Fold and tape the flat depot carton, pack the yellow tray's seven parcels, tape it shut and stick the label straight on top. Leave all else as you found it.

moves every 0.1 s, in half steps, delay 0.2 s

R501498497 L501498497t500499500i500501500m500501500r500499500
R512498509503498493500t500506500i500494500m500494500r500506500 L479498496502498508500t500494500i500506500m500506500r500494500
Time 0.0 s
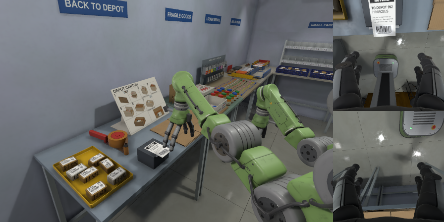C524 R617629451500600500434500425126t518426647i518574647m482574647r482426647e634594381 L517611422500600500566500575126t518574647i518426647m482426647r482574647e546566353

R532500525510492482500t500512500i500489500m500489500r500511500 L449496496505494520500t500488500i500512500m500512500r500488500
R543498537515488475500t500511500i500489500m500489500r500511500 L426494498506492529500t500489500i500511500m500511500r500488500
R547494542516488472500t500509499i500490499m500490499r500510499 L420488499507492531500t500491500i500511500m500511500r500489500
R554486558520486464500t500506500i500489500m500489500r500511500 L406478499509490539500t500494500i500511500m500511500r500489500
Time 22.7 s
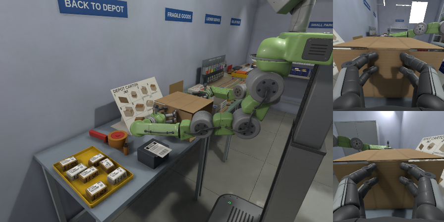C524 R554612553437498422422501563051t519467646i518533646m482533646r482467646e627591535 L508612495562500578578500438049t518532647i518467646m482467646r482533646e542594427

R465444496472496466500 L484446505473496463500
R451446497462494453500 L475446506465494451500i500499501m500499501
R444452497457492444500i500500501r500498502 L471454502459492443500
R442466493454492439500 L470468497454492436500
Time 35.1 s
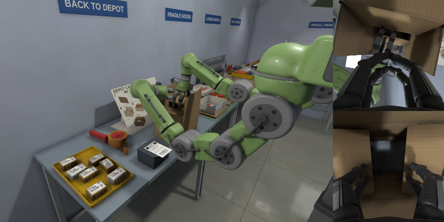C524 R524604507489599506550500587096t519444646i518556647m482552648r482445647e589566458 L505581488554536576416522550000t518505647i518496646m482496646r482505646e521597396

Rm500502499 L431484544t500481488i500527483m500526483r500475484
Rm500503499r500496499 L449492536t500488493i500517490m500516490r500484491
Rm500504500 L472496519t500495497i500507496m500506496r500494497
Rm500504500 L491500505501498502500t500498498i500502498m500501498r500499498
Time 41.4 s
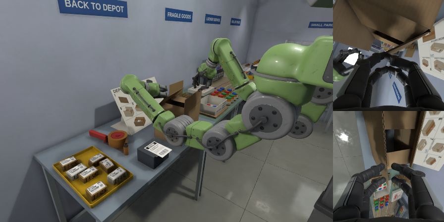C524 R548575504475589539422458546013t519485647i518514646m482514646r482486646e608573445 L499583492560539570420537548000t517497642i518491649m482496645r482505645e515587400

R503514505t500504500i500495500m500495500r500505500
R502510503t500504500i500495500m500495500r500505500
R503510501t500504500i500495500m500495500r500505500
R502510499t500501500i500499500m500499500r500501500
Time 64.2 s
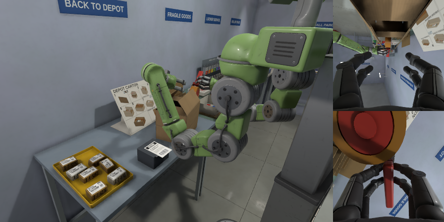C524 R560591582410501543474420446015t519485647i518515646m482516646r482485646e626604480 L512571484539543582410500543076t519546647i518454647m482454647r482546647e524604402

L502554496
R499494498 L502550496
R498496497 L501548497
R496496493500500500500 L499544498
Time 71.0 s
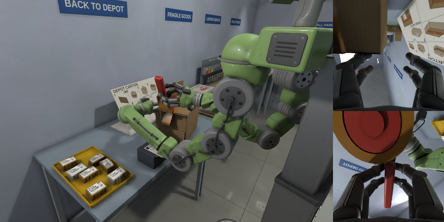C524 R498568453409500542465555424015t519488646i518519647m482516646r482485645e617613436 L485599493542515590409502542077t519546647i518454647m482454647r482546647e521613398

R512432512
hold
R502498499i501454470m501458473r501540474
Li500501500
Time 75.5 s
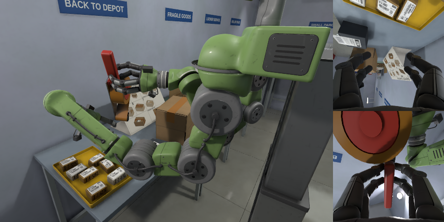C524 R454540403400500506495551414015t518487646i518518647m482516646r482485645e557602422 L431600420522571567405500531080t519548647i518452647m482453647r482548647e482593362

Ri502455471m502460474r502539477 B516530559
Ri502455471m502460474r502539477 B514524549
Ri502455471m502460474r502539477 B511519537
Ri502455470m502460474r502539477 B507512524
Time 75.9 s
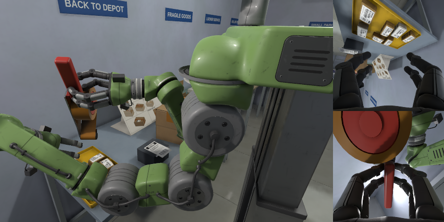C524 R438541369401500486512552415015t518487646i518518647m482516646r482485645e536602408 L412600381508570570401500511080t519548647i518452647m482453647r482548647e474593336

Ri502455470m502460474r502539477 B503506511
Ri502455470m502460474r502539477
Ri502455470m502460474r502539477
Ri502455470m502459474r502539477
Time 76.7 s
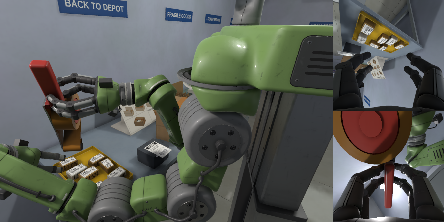C524 R434540356402500479518551416015t518487646i518518647m482516646r482485646e528602402 L407599366502571571400500503080t519548647i518452647m482453647r482548647e473593325

R505496504i502455470m502460473r502539477
Ri502455470m502460473r502538477
R505498504i502455470m502460473r502538477
R500514523502504492500i502455470m502459473r502539477
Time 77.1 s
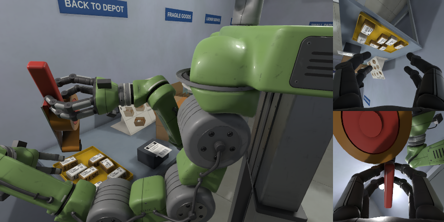C524 R434540356402500479518551416015t518487646i518518647m482516646r482485646e528602402 L407600365503571571400500503080t519548647i518452647m482453647r482548647e473593325

R493532551499510479500i502455470m502459473r502539477
R490548576498514471500i502455470m502459473r502539477
R487556590497518464500i502455470m502459473r502539477
R485560595498520462500i502455470m502460474r502539477
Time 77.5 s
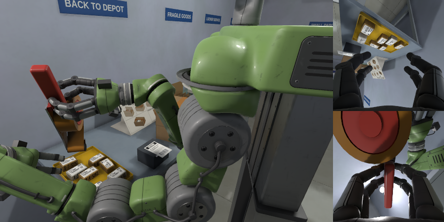C524 R433544361402507482519550415015t518487646i518518647m482516646r482485646e528602404 L407600365503571571400500503080t519548647i518452647m482453647r482548647e473593325

R485560595498520462500i502455470m502460474r502539477
R486560593496520463500i502455470m502460474r502538477
R486562593496520463500i502455470m502460474r502538477
R484562594494522464500i502456470m502460474r502538477
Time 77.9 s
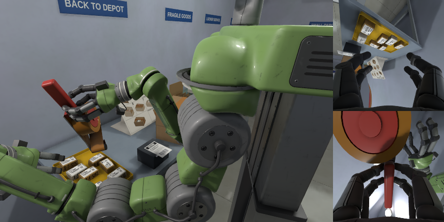C524 R430558381406533494520542411015t518486646i518517647m482516646r482485646e527599409 L407600365502571571400500503080t519548647i518452647m482453647r482548647e473593325

R485560595493524462500i502456470m502460474r502538477
R484558594492524463500i502456470m502460474r502538478
R484558594492524463500i502456471m502460475r502538478
R484560594491524466500i502456470m502460475r502538478
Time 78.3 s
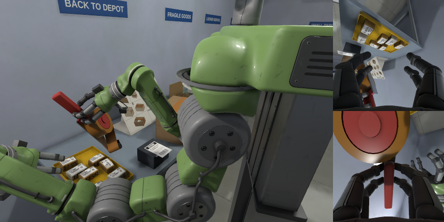C524 R426573401418557505516531406015t518486646i518517647m482516646r482485646e525595414 L407600365502571571400500503080t519548647i518452647m482453647r482548647e473593325

R484562594491524466500i502456470m502461475r502538478
R484562594488524465500i502456470m502461475r502538478
R484560594486524466500i502456470m502461475r502538478
R484560594487524468500i502457471m502461476r502538478
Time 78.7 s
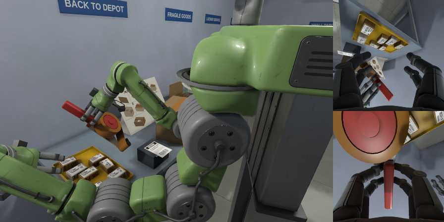C524 R423587421437577513506521402015t518486647i518517647m482516646r482484646e519590420 L407600365502571571400500503080t519548647i518452647m482453647r482548647e473593325

R484560594487526468500i502457471m502462476r502538478
R484560594487526468500i502457471m502462476r502538478
R484560594486526469500i502458471m502462476r502537478
R483560592485524472500i502458472m502462477r502537479
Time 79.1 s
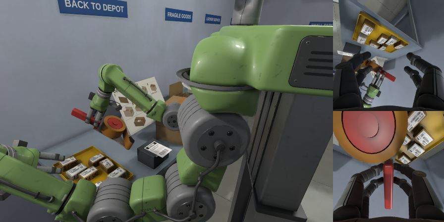C524 R419601442460591512492510401015t518485647i518516646m482515646r482484646e510584427 L407600365502571571400500503080t519548647i518452647m482453647r482548647e473593325

R483558592486524473500i502458472m502462477r502537479
R485558591484524474500i502458472m502462477r502537478
R483560588484524474500i502458472m502462477r502537478
R488568573488518479500i502458472m502463477r502537478e438480556
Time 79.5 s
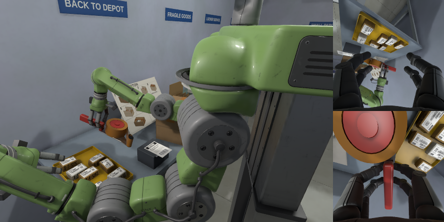C524 R416616462483598506475502403015t518485647i518516646m482515645r482484646e498577437 L407600365502571571400500503080t519548647i518452647m482453647r482548647e473593325

R493578551492514486500i502458472m502463477r502537478
R498584524498508492500i502458472m502463477r502537478
R500578507501502497500i502459472m502463477r502537478
R502562499i502459472m502463477r502537478
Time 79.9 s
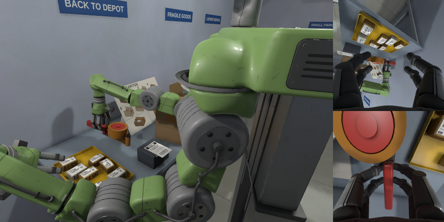C524 R413631477498600497461496408015t518485647i518516646m482515645r482484646e486573449 L407600366502571571400500503080t519548647i518452647m482453647r482548647e473593325

R502536496i502459472m502463477r502538478
R501516495i502458472m502463477r502538478
Ri502458472m502462476r502538477
Rt500529484i502457471m502461476r502539477
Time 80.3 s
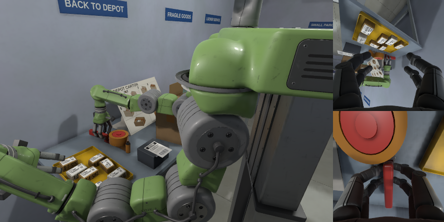C524 R413644478499600497460497408015t518485647i518516646m482515645r482484646e485578450 L407599365502571571400500503080t519548647i518452647m482453647r482548647e473593325

Ri502457471m502461476r502539477
R503506501t500525487i502462477m502466481r502534481
R503508501t500511496i501482493m501484494r501516494 L498500504500506500500
R504508500498500501500t500499500i500499500m500499500r500500501 L492504510500514500500
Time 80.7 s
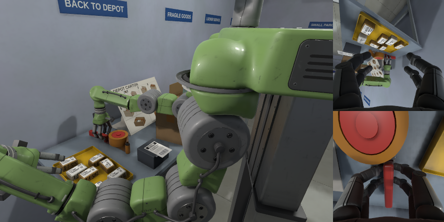C524 R413645478500600497460497408015t518485647i518516646m482515646r482484646e484578450 L407600365502571571400500503080t519548647i518452647m482453647r482548647e473593325

R503506498t500498500i500500499m500500499r500499500 L489506516498518501500
R503504498t500498500i500500499m500501499r500498500 L487506517498520501500
R502500499t500498500i500501499m500501499r500498499 L485506518500524500500
R502492499t500496500i500503500m500504500r500496500 L484508519500526500500
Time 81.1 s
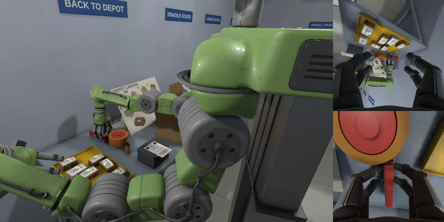C524 R413645478500600497460497408019t518483647i518518647m482517646r482482647e484578450 L406601367508571570401500512080t519548647i518452647m482453647r482548647e470590326

R503466498t500489500i500510501m500510501r500490500 L485508518500526500500
R505436497500498500500t500486500i500515501m500515501r500486501 L489506516501522502500
R509408495497492502500t500484499i500517500m500518500r500483500 L492504514501518502500
R514390492491484505500t500484500i500518500m500519500r500482500 L493504511500516500500
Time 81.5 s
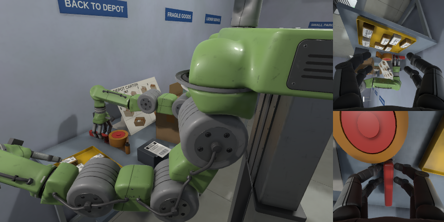C524 R413643478500600497460497408028t518478647i518522646m482522646r482478646e485577450 L402603371522571567405501530080t519548647i518452647m482453647r482548647e463580328

R519386489486474508500t500485500i500516500m500517500r500484500 L497500507500510500500
R524388485483466510500m500510500e513454511
R529396482479460512500m500505500e516466514
R534408479477452516500
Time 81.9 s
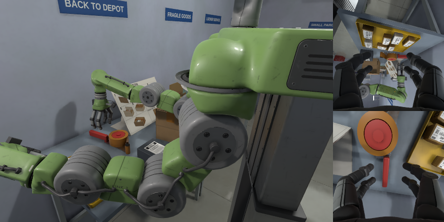C524 R415621477496600491471491405070t518457647i518543647m482543647r482457647e488568450 L400604374530570565409501541080t519548647i518452647m482453647r482548647e458574330

R539436476477444523500
R543466474476438531500
R545486470477434535500
R545492470478432541500
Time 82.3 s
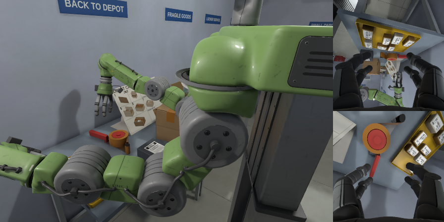C524 R421603472489596475506475403079t518452647i518548647m482548647r482452647e494563452 L400604374530570565409500541080t519548647i518452647m482453647r482548647e458574330

R545490470481436546500
R543484471483438550500
R542474472488442549500
R540466473490446548500
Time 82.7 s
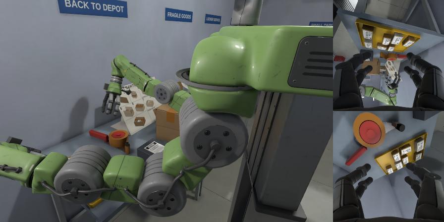C524 R430600466479586454557473422079t518452647i518548647m482548647r482452647e505568452 L400604374530570565409500541080t519548647i518452647m482453647r482548647e458574330

R533468478492458540500
R523474484495470531500
R513484490497482518500
hold
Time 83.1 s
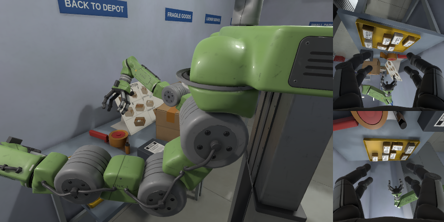C524 R438593460471574439587493451079t518452647i518548647m482548647r482452647e513570451 L400604374530570565409500541080t519548647i518452647m482453647r482548647e458574330

R503498498
hold
hold
hold
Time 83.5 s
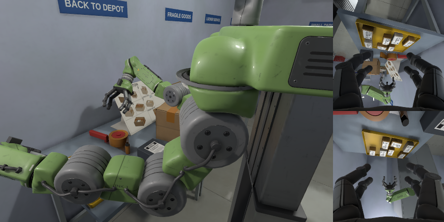C524 R439591459471571436591500458079t518452647i518548647m482548647r482452647e514569451 L400604374530570565409500541080t519548647i518452647m482453647r482548647e458574330

R501498497
R501498495 L502500496
L501500495
L502498496
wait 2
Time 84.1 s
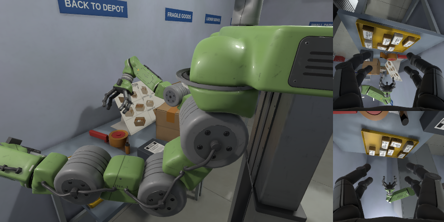C524 R439591458471571436591500458079t518452647i518548647m482548647r482452647e514569451 L400604373529570565409500541080t519548647i518452647m482453647r482548647e458574330

B500499500
B497496500
B493490500
B488483500
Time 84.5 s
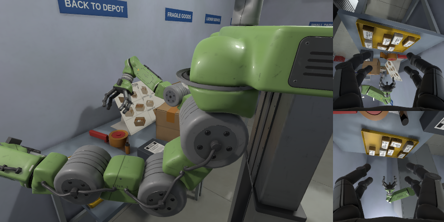C524 R439591458471571436591500458079t518452647i518548647m482548647r482452647e514569451 L400604374530570565409500541080t519548647i518452647m482453647r482548647e458574330

B484476500
B480469500
B477463500
B473459500
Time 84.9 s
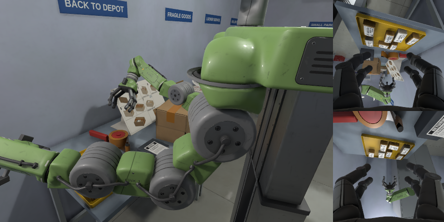C524 R446591464471571436591500458079t518452647i518548647m482548647r482452647e520569456 L407604379530570565409500541080t519548647i518452647m482453647r482548647e464574335

R501500502 B470454500
B467450501
B465446501
B463444500
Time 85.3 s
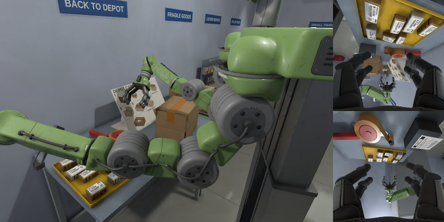C524 R462591479471571436591500458079t518452647i518548647m482548647r482452647e536569470 L424604394530570565409501541080t519548647i518452647m482453647r482548647e479574349

B462441500
B461440500
B460439500
B460439500
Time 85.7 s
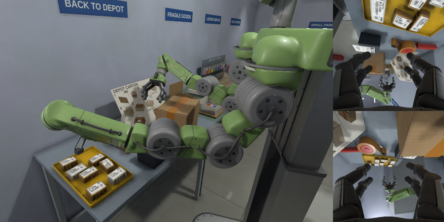C524 R484591498471571436591500458079t518452647i518548647m482548647r482452647e557569489 L446604414529570565409500541080t519548647i518452647m482453647r482548647e501574368

B461440501
B462442501
B464445500
B466448500
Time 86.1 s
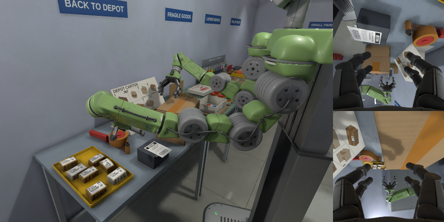C524 R507591519471571436591500459079t518452647i518548647m482548647r482452647e580569510 L469604434529571565409500541080t519548647i518452647m482453647r482548647e524574388

B468452500
B471455500
B475461500
B478466500
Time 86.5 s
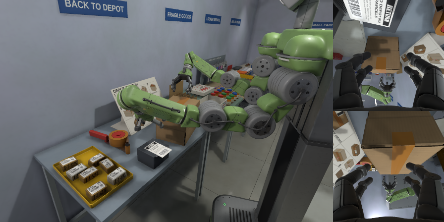C524 R527591537471571436591500459079t518452647i518548647m482548647r482452647e600569528 L489604452529571564409500541080t519548647i518452647m482453647r482548647e544574406

B481472500
B486478500
B491485501
B495492500
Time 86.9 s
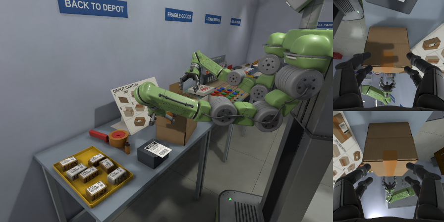C524 R539591548471571435591500459079t518452647i518548647m482548647r482452647e613569540 L501604463529571564409500541080t519548647i518452647m482453647r482548647e557574418

hold
hold
hold
hold
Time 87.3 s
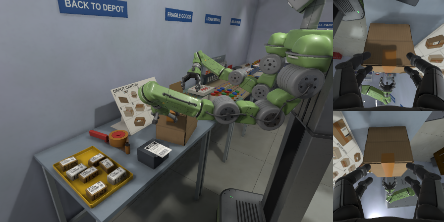C524 R542591550471571436591500459079t518452647i518548647m482548647r482452647e617570543 L503604465529571565409500541080t519548647i518452647m482453647r482548647e561574422

hold
hold
hold
hold
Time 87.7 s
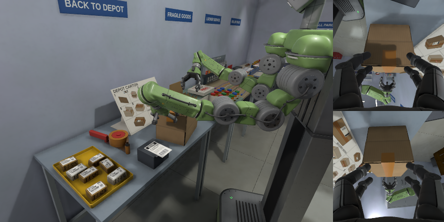C524 R542591550471571436591500459079t518452647i518548647m482548647r482452647e617569543 L503604465529570565409500541080t519548647i518452647m482453647r482548647e561574421

hold
R499532494 L503510505
R497568490e497530499 L506522510e501514506
R495588489 L507530515e504514507
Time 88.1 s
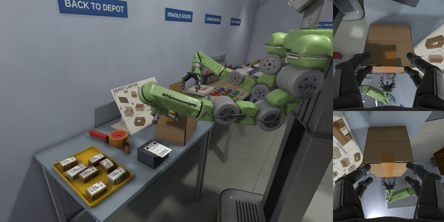C524 R541592550471571436591500459079t518452647i518548647m482548647r482452647e617569543 L503604465529570565409500541080t519548647i518452647m482453647r482548647e561574422

R494588487e501534495 L507530515e504514507
R495574484e503516493 L508536516e505520509
R494548483 L509534518e507518508
R495528480 L512528516
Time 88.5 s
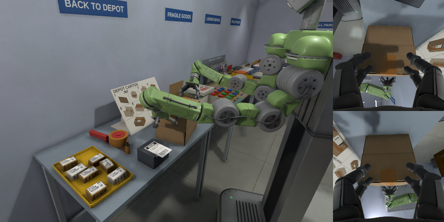C524 R540610547471571435591499459080t518452647i518548647m482548647r482452647e618578541 L504611468529570565409501541080t519548647i518452647m482453647r482548647e562578423

R496512481 L511512514
R497502488 L506500510
R498500489498500501500 L507500508503500501500
R497492490490500506500 L505492509511500495500
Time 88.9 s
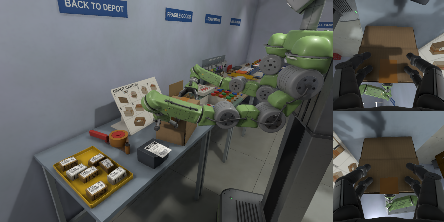C524 R538615544471571436591500459080t518452647i518548647m482548646r482452647e618580539 L505615471529571564409500541080t519548647i518452647m482452646r482548647e564581424

R497482490478500511500 L505482509523500491500
R497472490463500516500 L506472510537500484500m500499501
R497468490451500520500 L507470512548500478500
R494466490444500520500 L508466514552498473500
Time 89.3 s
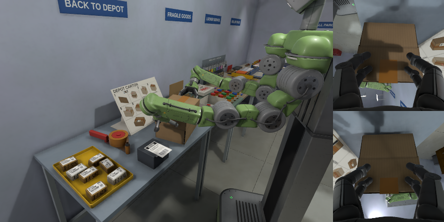C524 R538613544468562429591500459080t518452647i518548647m482548646r482452646e619580540 L505613472532562572409500541080t519548647i518452647m482452646r482548646e563580423

R492466491442500516500 L508468516551498469500
R491470489440502509500 L507472519547496462500r500501501
R492474491441504496500m500500501 L507474519537494454500
R493478492448504476500e488500507 L508478516516492446500e499542503
